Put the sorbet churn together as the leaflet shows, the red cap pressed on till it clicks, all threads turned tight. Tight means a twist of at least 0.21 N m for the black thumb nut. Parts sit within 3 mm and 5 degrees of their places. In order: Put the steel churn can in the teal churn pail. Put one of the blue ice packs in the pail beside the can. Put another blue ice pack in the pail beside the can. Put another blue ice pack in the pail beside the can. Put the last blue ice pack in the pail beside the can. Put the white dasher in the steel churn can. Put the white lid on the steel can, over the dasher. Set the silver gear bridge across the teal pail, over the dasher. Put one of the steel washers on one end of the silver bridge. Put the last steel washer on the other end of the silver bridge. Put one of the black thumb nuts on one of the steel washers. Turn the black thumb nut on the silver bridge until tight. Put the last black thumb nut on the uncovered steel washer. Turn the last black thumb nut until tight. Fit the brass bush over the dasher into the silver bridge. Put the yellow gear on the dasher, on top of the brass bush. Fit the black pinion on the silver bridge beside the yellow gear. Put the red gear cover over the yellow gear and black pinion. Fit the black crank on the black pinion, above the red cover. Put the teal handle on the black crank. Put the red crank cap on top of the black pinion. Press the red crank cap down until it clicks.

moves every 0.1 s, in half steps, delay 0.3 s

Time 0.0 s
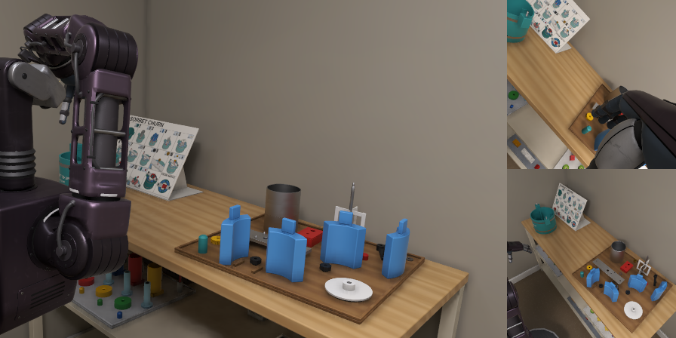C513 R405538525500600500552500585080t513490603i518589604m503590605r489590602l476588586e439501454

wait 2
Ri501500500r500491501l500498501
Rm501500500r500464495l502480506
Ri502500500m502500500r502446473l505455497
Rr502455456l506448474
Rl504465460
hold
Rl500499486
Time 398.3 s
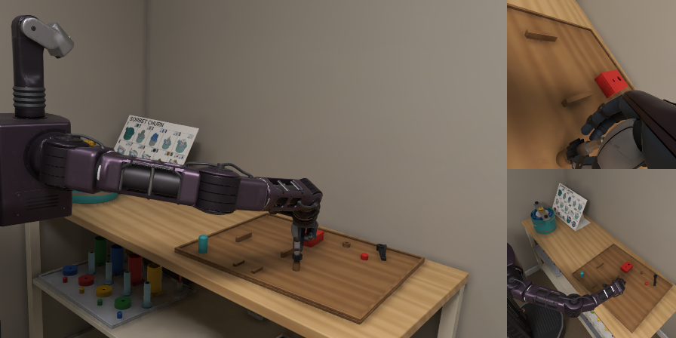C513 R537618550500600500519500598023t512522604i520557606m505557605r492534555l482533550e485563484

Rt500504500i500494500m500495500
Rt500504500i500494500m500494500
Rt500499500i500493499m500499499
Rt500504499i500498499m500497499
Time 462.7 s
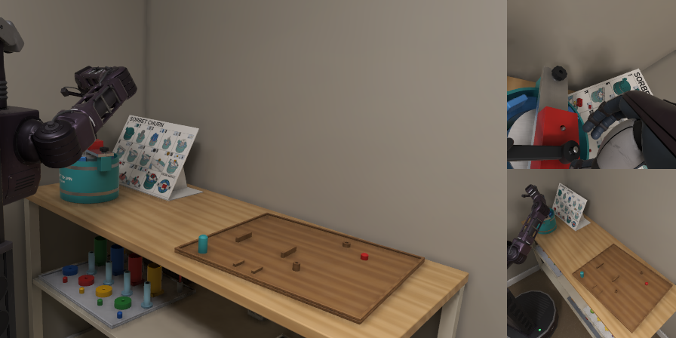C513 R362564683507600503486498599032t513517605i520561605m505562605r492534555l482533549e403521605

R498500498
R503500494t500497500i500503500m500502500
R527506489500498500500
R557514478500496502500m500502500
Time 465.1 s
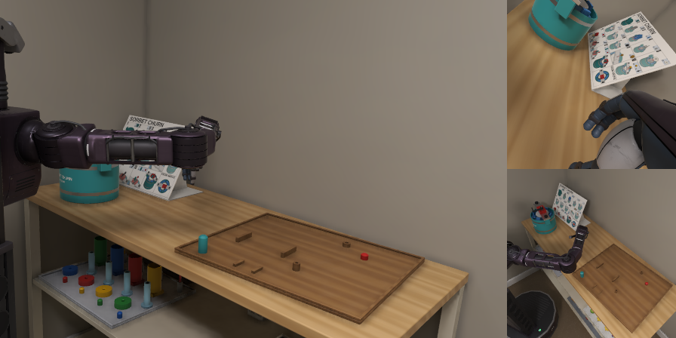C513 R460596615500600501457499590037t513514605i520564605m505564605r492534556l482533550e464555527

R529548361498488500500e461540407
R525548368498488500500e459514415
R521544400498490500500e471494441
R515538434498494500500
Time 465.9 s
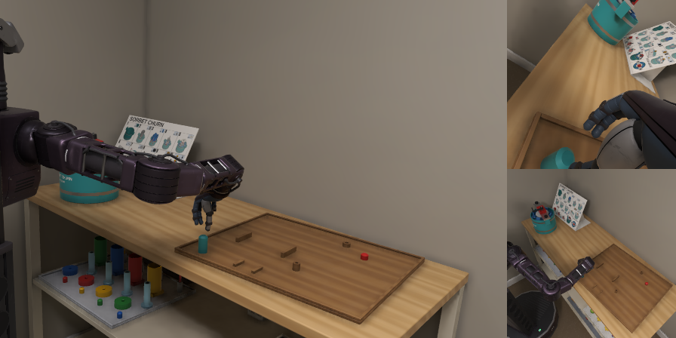C513 R473614570500600501444500583037t513514605i520564605m505564605r492534556l482533550e452564497

R498500502
hold
hold
R497500504
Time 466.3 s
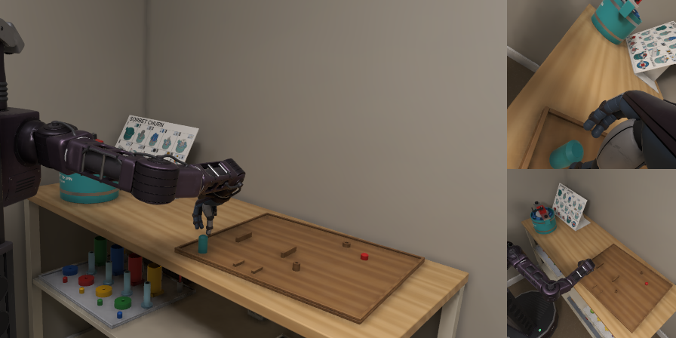C513 R474615569500600500443500582037t513514605i520564605m505564605r492534556l482533550e453564497

hold
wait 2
R498514502
R498530502
R498538500
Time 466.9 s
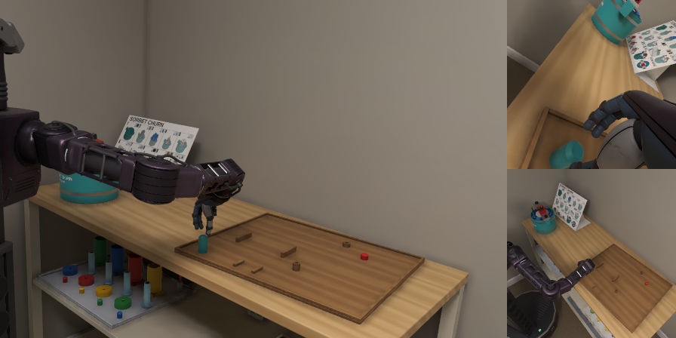C513 R473615570500600500443500583037t513514605i520564605m505564605r492534556l482533550e453563497

R500534500
R498522500
hold
R498500502
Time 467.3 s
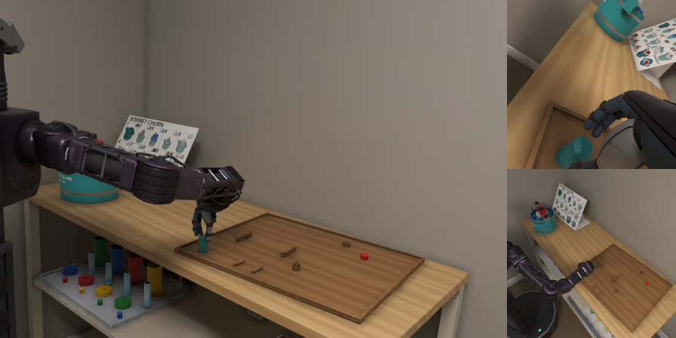C513 R473621569500600500444500583037t513514605i520564605m505564605r492534556l482533550e453564498

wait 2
Rt500507500i500495500m500495500
hold
Rt500507500i500495500m500495500
Rt500506500i500495500m500495500
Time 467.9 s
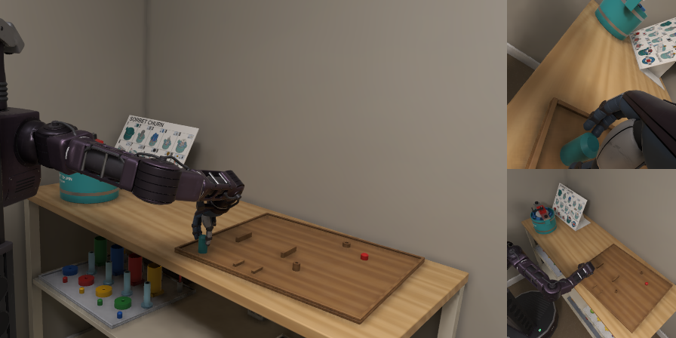C513 R473622570500600500443500583035t513515605i520564605m505563605r492534556l482533550e453564498

Rt500505500i500495500m500495500
Rt500505500i500495500m500495500
Rt500501499i500495500m500500499
Rt500506498i500498499m500498499
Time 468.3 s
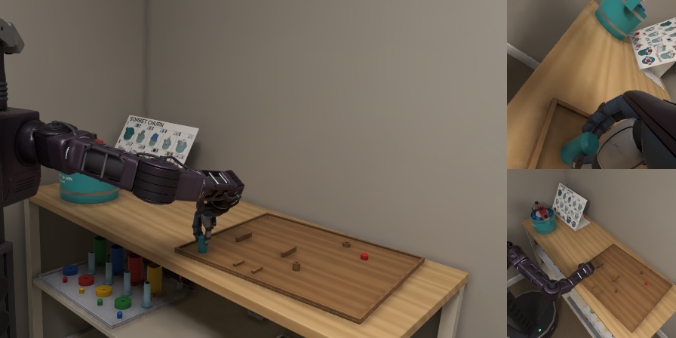C513 R473622570500600500443500583021t513523605i520557605m505557605r492534556l482533550e453564498

Rt501514495i499495498m500494497r500500498l500500499
Rt502522493i499492497m499490497l500500498
R498486502t502519494r500500497
R498464502l500500498
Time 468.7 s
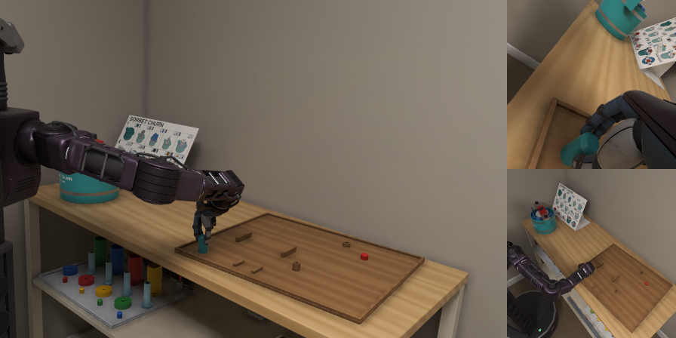C513 R473622570500600500443500583019t512524604i520555605m505556605r492534555l482533549e453564498

R498456502r500500498l501500498
R498472500m500490496r500500498
Rt502518494r500500498l500500498
hold
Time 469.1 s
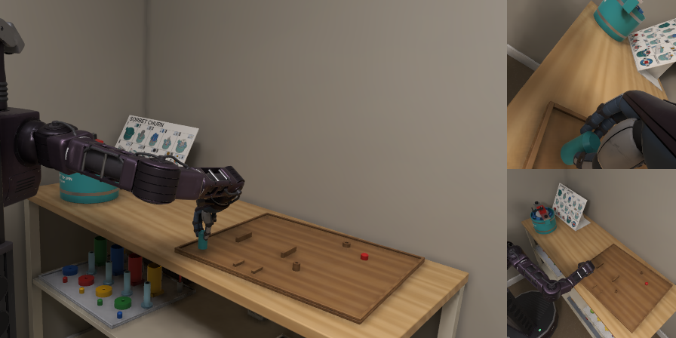C513 R473617570500600500444500583017t513526604i520555605m504556605r492533553l482533547e453563498

Rt502519493i498491497r500500498l500500498
R497496507t501520493m500489496r500500498
R492488529i498490497r500501498l500501498
R485476556r500501498
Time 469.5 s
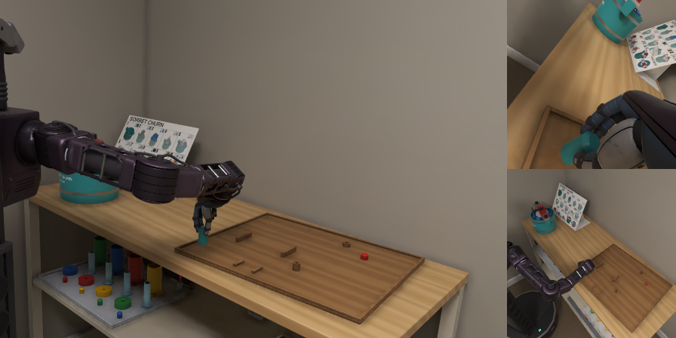C513 R473616569500600500444500583017t513526604i520555605m505556605r492533550l482534545e453563497

R476462591
R468452616
R458444633
R452442635
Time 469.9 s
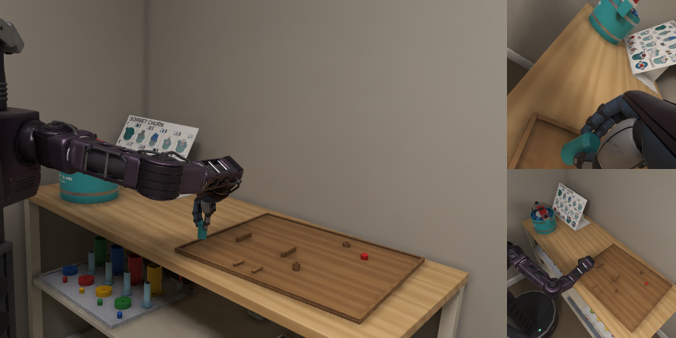C513 R471612579500600500444500583017t513526604i520554605m505556605r492534548l482534543e456561503

R446440634
R441440629
R431440625e509466610
R424440622e502460608
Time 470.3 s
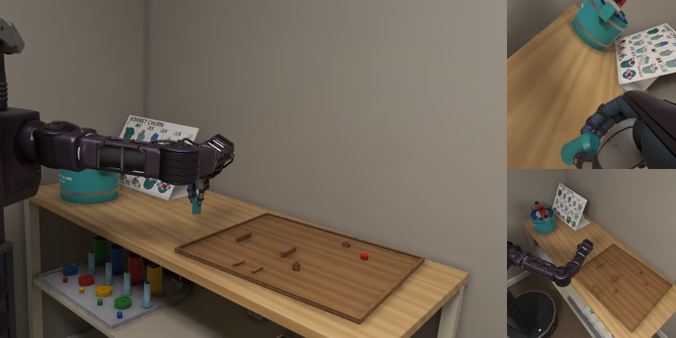C513 R463601604500600500443500582017t513526604i520554605m505556605r492534548l482534543e463557523

R415442614e494456607
R406444606
R394444596
R388446586
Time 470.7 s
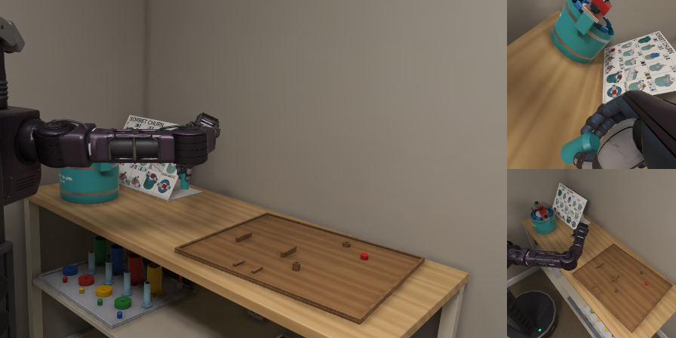C513 R449590628500600500443500582017t513526604i520554605m505556605r492534548l482534543e464550545

R381446579
R376446572e457456587
R371446565504500499500e450450582
R367446558e442450578
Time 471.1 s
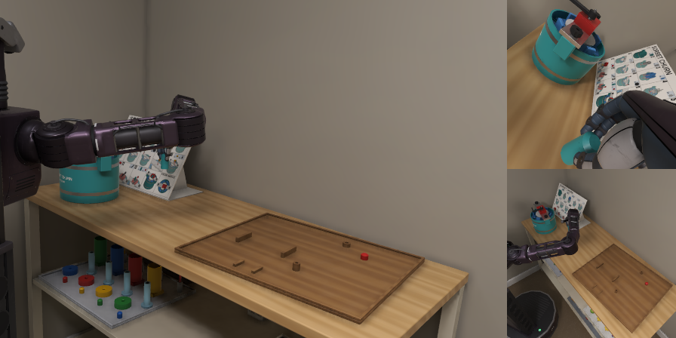C513 R427579646500600499444501583017t513526604i520554605m505556605r492534548l482534543e458542565

R364448549504500499500e435452575
R361448545504500499500e427452572
R361450536507500497500e423452563
R357450532507500497500e413452559
